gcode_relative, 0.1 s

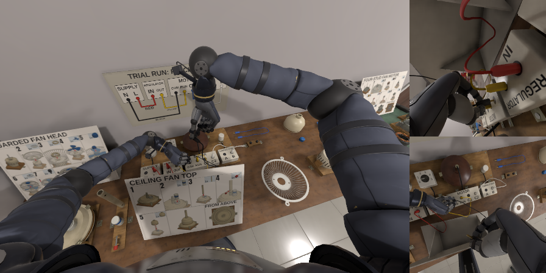R 430 36 358, -56 39 -74, 53 -51 -67, 0, tips 16 37 125, 19 59 126, 7 45 62, -10 43 56, -22 42 51. L 497 85 83, 29 -73 -61, 91 42 -7, 1, tips 14 -34 124, 16 -56 125, 7 -45 63, -10 -43 56, -22 -41 51. Base. Head 0 50. Camera 127 0 712, 64 0 -76, 0 -100 0

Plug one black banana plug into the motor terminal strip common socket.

T2 G91 G1 X0.9 Y0.5 Z-2.3 A-0.2 B0.4 C0.0 S0.0
